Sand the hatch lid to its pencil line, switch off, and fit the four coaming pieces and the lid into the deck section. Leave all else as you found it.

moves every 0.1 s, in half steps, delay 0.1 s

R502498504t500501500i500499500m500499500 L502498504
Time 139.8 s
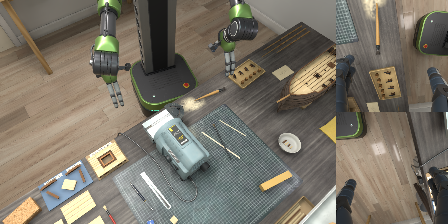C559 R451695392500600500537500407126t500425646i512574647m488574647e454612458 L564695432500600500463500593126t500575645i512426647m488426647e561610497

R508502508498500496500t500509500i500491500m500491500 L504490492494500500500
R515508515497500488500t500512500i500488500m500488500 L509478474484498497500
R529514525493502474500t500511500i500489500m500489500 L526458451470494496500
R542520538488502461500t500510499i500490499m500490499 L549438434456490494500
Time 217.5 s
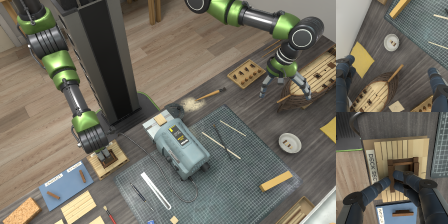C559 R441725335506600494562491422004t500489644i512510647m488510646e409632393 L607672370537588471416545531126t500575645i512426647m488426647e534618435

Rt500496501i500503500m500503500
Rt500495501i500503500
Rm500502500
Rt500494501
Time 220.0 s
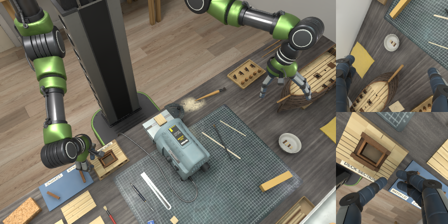C559 R430718323498600495466495406016t500483645i512516647m488516647e408632389 L607672370537588471416545531126t500575645i512426647m488426647e533618435

R467504466497606501500
R470506469497598501500
R474512475497584501500
R474526475497556501500
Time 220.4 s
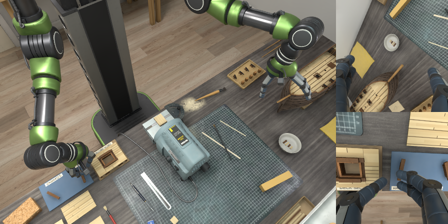C559 R426719317495600496422493437016t500483645i512516647m488516647e407632389 L607672370537588471416545531126t500575645i512426647m488426647e533618435

R476538476
R481534481
hold
hold
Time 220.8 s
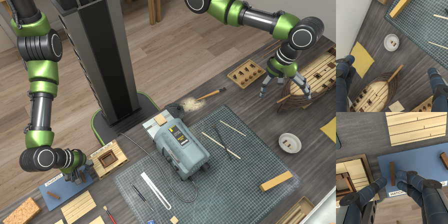C559 R423724314494600496415493448016t500483645i512516647m488516647e406632386 L607672370537588471416545531126t500575645i512426647m488426647e533618435

hold
hold
hold
R500508500500502500500
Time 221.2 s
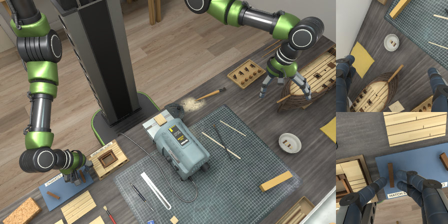C559 R422724314494600496415493448016t500483645i512516647m488516647e406632386 L607672370537588471416545531126t500575645i512426647m488426647e533618435

R500520500499502502500
R500526500
R499528502
R499520502
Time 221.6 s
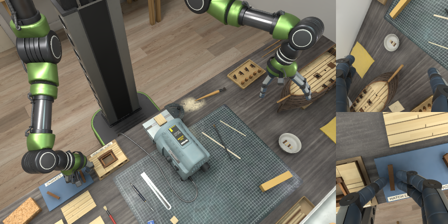C559 R423728314493600496415492449016t500483645i512516647m488516647e407631384 L607672370537588471416545531126t500575645i512426647m488426647e533618435

hold
hold
Rt500503501i500495500m500496500
Rt500504501i500494500m500495500
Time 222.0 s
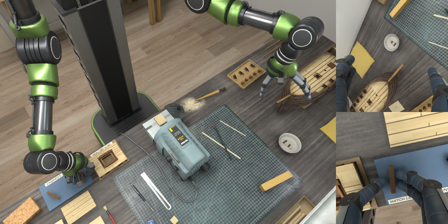C559 R423729314493600496415492449014t500484645i512515647m488515647e407631383 L607672370537588471416545531126t500575645i512426647m488426647e533618435

Rm500495500
Rt500505500i500494500m500495500
Rt500506500i500494500m500495500
Rt500502500i500497500m500497500
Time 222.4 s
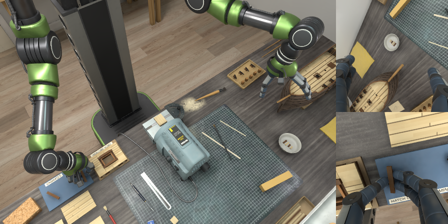C559 R423729314493600496415492448007t500486646i512509648m488510647e407631383 L607672370537588471416545531126t500575645i512426647m488426647e534618435

Rt500509496i500494497m500494497
Rt500517491i500488493m500489494
Rt500523488i500484492m500484492
hold
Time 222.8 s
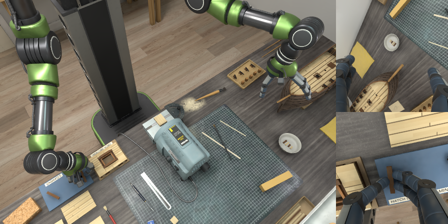C559 R423729314493600496415492449003t500489644i512509647m488509646e407631383 L607672370537588471416545531126t500575645i512426647m488426647e534618435

Rt500519491i500483492m500484492
Ri500483491
hold
hold
R501470504
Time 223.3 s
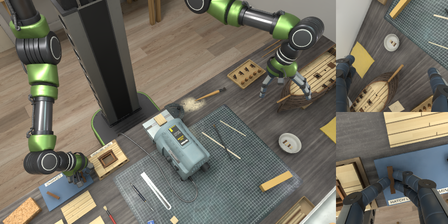C559 R423729314493600496415492449003t500489644i512509647m488509646e407631383 L607672370537588471416545531126t500575645i512426647m488426647e533618435

R510444509498500499500
R533428527493494496500
R556436549485488493500
R572460563480482491500
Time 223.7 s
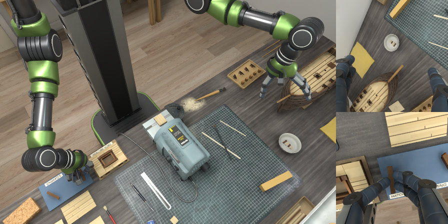C559 R425722316494600494415492448003t500489644i512509647m488509646e406632392 L607672370537588471416545531126t500575645i512426647m488426647e533618435

R576484566478482491500
R565510554483486493500
R548524540
R528524524
